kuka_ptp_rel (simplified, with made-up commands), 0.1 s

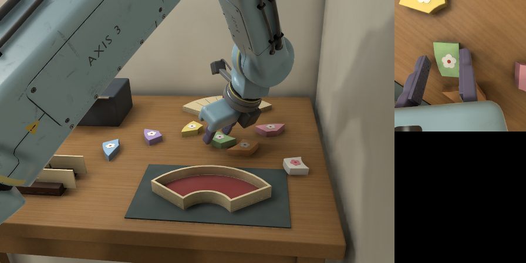R joints 41 50 18 92 15 42 70, 614 -209 25, 32 36 -88, 75 -66 0, 40. Torso joints 515. Camera -90 -276 403, 87 15 -47, 15 -99 -5

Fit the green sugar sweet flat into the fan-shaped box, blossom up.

GRIP(29.0)
